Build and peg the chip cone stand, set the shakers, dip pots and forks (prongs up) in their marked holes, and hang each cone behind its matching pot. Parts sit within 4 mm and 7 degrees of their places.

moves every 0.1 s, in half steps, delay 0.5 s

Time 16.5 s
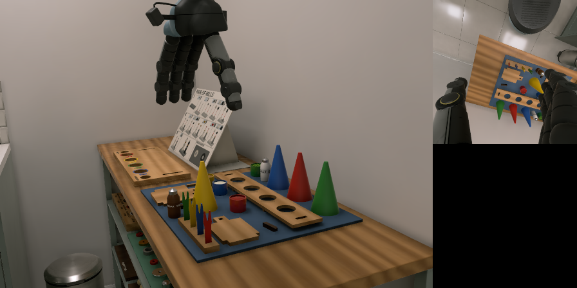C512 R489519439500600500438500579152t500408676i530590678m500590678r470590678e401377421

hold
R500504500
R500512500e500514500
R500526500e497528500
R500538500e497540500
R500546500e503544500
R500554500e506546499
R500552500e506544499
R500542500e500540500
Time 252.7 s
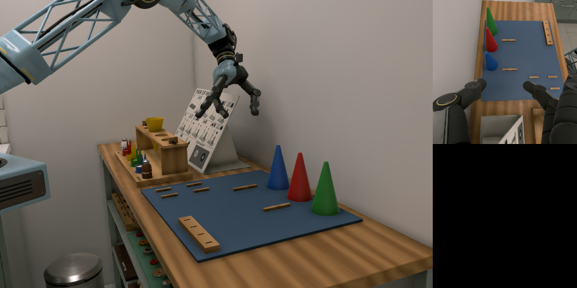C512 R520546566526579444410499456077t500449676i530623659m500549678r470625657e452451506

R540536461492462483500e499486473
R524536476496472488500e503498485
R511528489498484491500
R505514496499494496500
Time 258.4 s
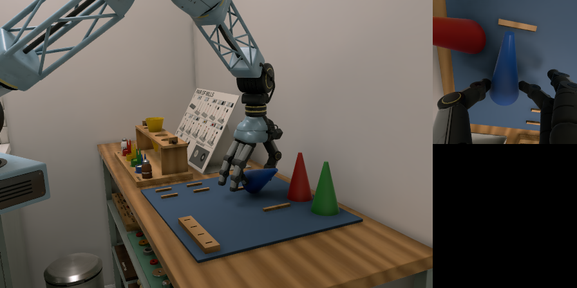C512 R524588528495599510412500452055t500460676i530595676m500538678r470596676e470459440

R503516495534498517500e510616426
R503516495527500515500e506616437
R501516494523500513500e503622442
R502514496517500509500e499600457
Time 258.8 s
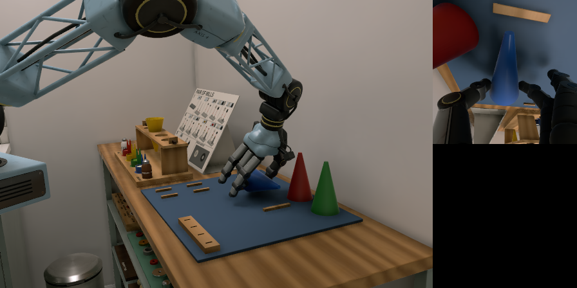C512 R524589527478588541412500452055t500460676i530595676m500538678r470596676e475480414

Re498554478
R500506500
hold
hold
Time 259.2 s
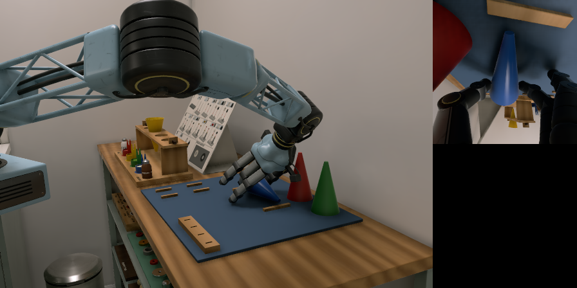C512 R525592526468575558412500452055t500460676i530595676m500538678r470596676e477505400

R498506501487502493500t500507499m500490498e503474513
R497506505469502484500t500501500m500499500e505446529
R495504509453500473500t500499500m500501500e510424551
R494500512440498466500t500498500e514412576
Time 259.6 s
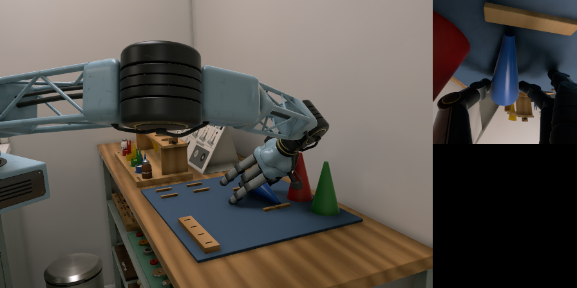C512 R525593526466572561412500452055t500460676i530595676m500538678r470596676e477512398

R494496512432500462500m500501500e518420598
R494496512429500462500t500498500m500501500e522442612
R496496514433500464500t500495500m500504500e518442623
R496496514440502466500t500493500i500514493m500507500r500514492e511432639
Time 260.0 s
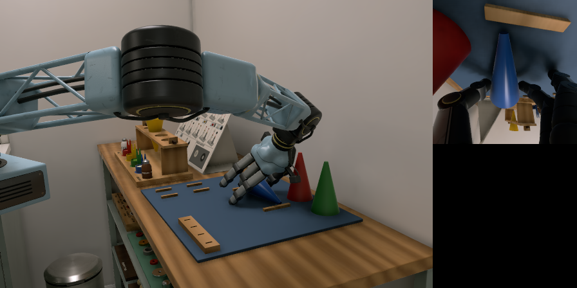C512 R524594527475585546412500452056t500460676i530596676m500539678r470596676e478503403

R494496512443502466500i500520489r500520488e503434646
R496498511444500468500i500520488r500520487e498452646
R496500511446500471500i500514490r500515489e496470643
R496500508456500476500i500510492r500511492e494486622
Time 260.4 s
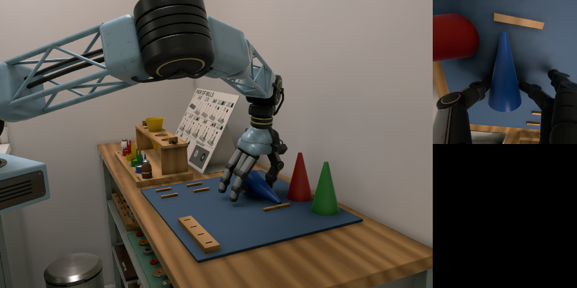C512 R524594528499600500412499452060t500457676i530595676m500540678r470596676e482490425

R498498507465500482500i500507494r500508494e495496593
R497498502479500489500i500505496
hold
R500500500
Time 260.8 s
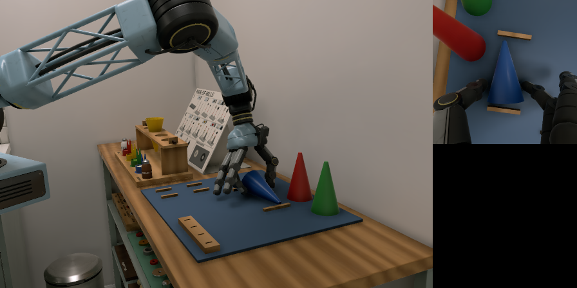C512 R523594529520590462412500452071t500452676i530617664m500546678r470616663e482480454

hold
Ri500501499
hold
hold
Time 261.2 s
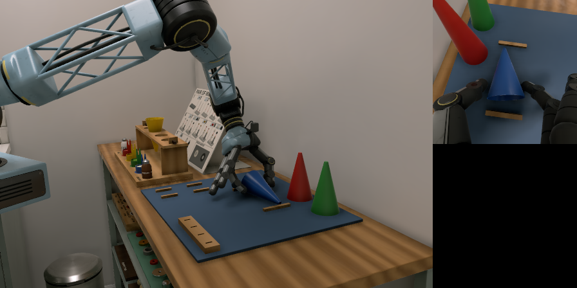C512 R523594529528581449412500452071t500452676i530624657m500546678r470624657e481480466

R498500501i500502498
hold
hold
hold
Rt500504500i500502498m500497500
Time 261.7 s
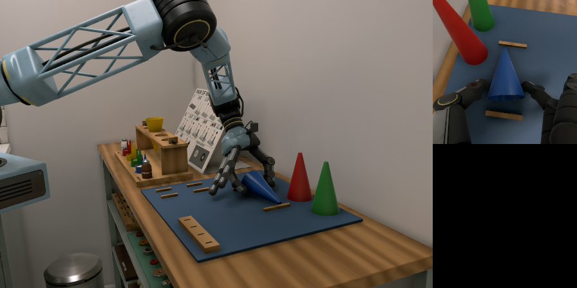C512 R523594529528581448412500452071t500452676i530623659m500546678r470625657e481480467

Rt500507500m500493500
Rt500510500m500490500
Rt500512500m500488500
Rt500512500m500488500
Rt500501499m500497499
Rt500504499i500499500m500489497r500497502
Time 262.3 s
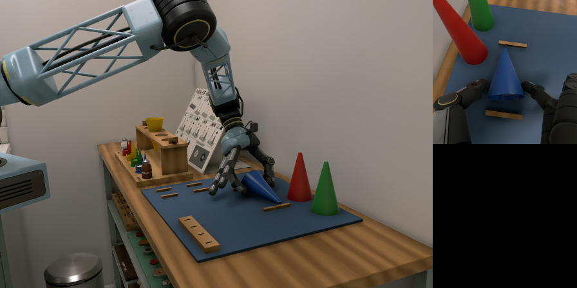C512 R523594529528581448412500452066t500454676i530622659m500544678r470625657e481480467

Rt500508498i500496503m500481495r500493506
R500484500t500511497i500493506r500492506
R499458498t500513497i500494505m500481496r500492506
R500426500504504502500i500495503r500492506e484460477
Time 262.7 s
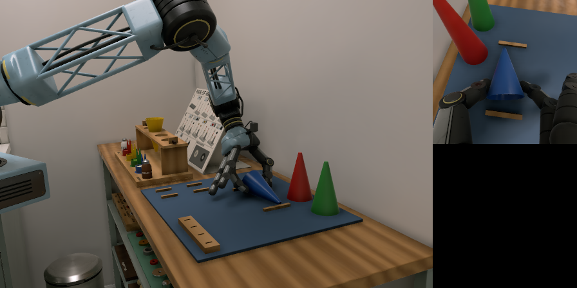C512 R523594529528581448412500452055t500461676i530622660m500539679r470625657e481480467

R502396503512510506500i500496503r500492505e481452459
R506380508520516510500i500498501r500492505e477448452
R506376518526520513500i500501499r500492505e478454456
R501384537531524514500r500492505e483466465
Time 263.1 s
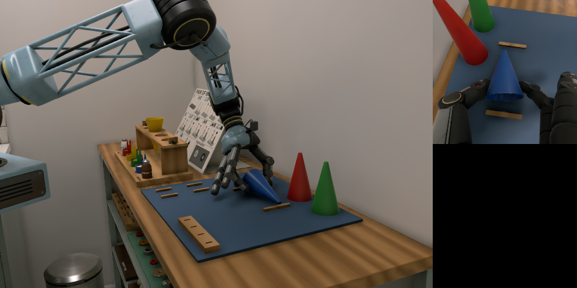C512 R523590529528581448412500452053t500460676i530613666m500537678r470616664e480477466

R493398556534526514500i500497502r500492505e488478479
R479416570536526513500i500495503r500492504e493488485
R464436580537526511500e496494485
R450452582540528509500e497496480
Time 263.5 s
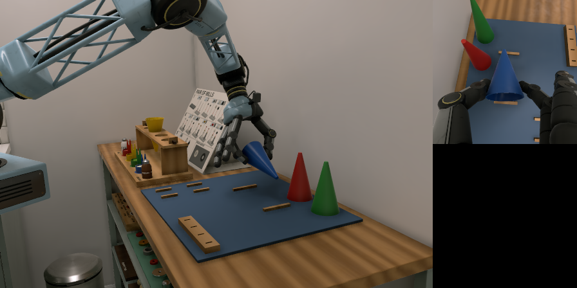C512 R524566532518589458408500462053t500461676i530608670m500537678r470607670e476467457

R442464584542528508500i500498501r500497501e498498471
R435474582543528507500e496496462
R428482580543528507500i500498501e494494457
R423486576544528504500e491490453
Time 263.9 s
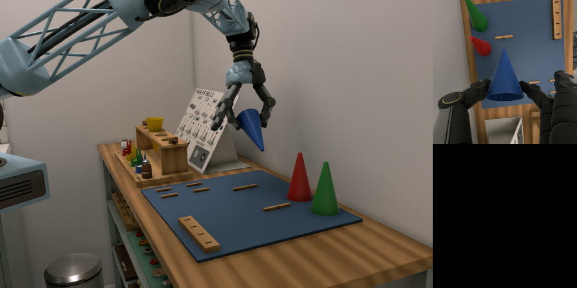C512 R519547547503598480402499480053t500461676i530604672m500537678r470597675e474463454

R417488576543528499500e487486454
R412490572543526497500i500498501
R405494570543526497500
R403496561539524497500
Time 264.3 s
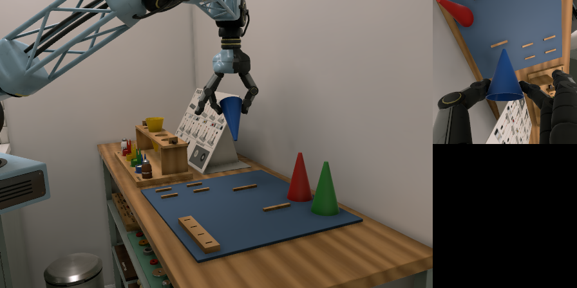C512 R505541565498599511400497501053t500461676i530602673m500537678r470595676e472461447

R408498552532518495500e457442501
R415500544528516493500e447434514
R419504533525512496500i500498501e437428524
R423506522520510497500e437434527
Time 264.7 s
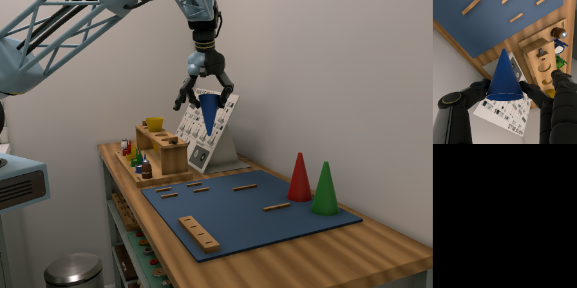C512 R490539579503593537402496518053t500461676i530601674m500537678r470594676e469457441

R434508514515508496500e440438530
R447514504510506497500e440444530
R462514497507504499500
R479508496504502499500
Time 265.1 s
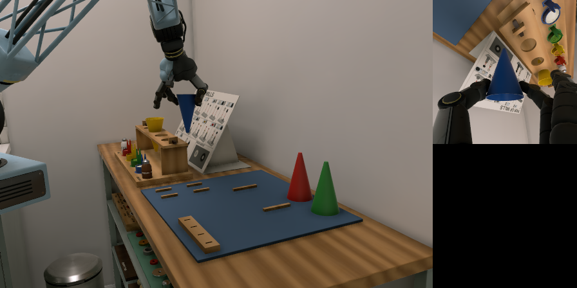C512 R469538591514581557406494532053t500461676i530600675m500537678r470594676e455440444

hold
hold
hold
R492508499497500500500
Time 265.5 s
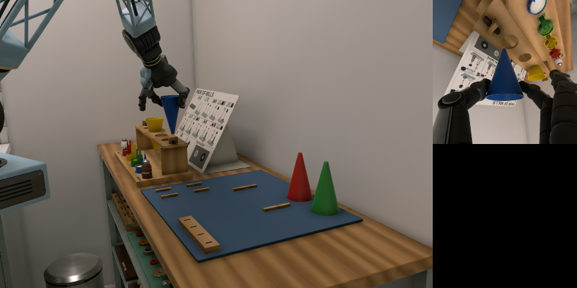C512 R457541592519576562407493537053t500461676i530599675m500537678r470594676e443428450

R483522501494500499500
R485550504496502498500e513510533
R494576502e546536532
R503588500e574564523
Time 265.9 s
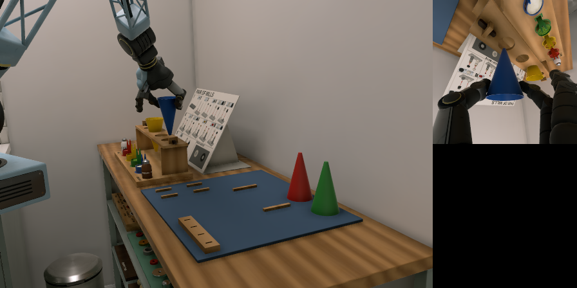C512 R456541592519576563407493537053t500461676i530599675m500537678r470594676e441427450

R503584500
R499560498
R497530500
R499508498
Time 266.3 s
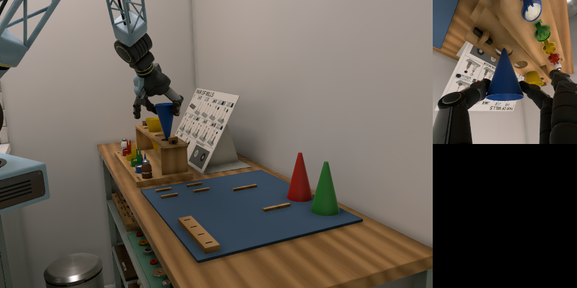C512 R454551592520577560408495538053t500461676i530599675m500537678r470594676e446430456

hold
R500500500
hold
Rt500509498m500486497
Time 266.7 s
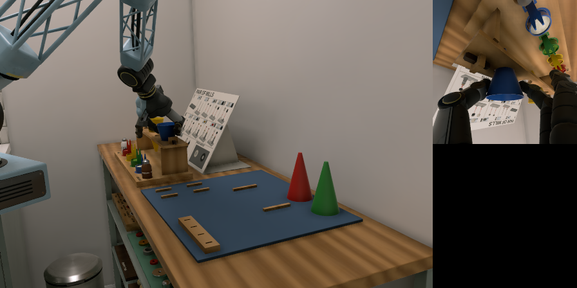C512 R454564592520577560408494538053t500461676i530598675m500537678r470594676e458442459

R500502500t500503499m500495499
Rt500499500m500501500
hold
Rt500499500
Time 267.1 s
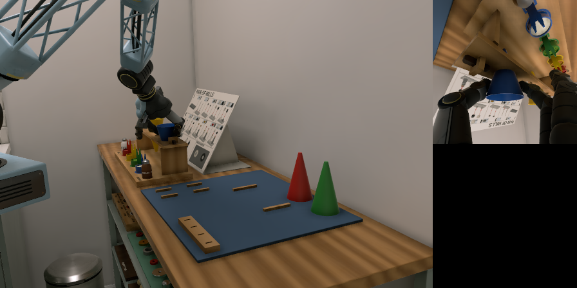C512 R454565592520577560408495538053t500461676i530598675m500537678r470594676e458442459

Rt500499500m500501500
Rt500497500m500503500
Rt500493500i500509495m500507500r500510495
Rt500490500i500515491m500509500r500519489
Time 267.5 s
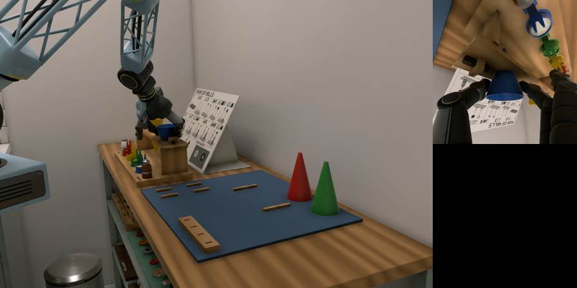C512 R454565592520577560408495538057t500459676i530598675m500539678r470594676e459443459

Rt500493500i500516490r500520488
Ri500513491r500519487
R500496500t500499500i500511491m500501500r500513491
R500476500t500498500i500509493m500501500r500508494
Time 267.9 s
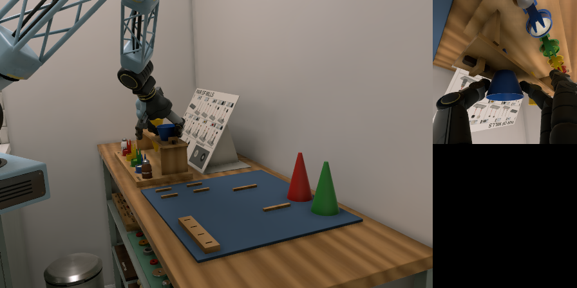C512 R454565592520577560408495538060t500457676i530599675m500540678r470595676e458442459

R499454496i500506494m500501500r500504497e457456488
R500446480496496501500i500504497e452452472
R501450466491492502500m500501500r500503498e469470451
R507458457488492504500r500502498e492492438
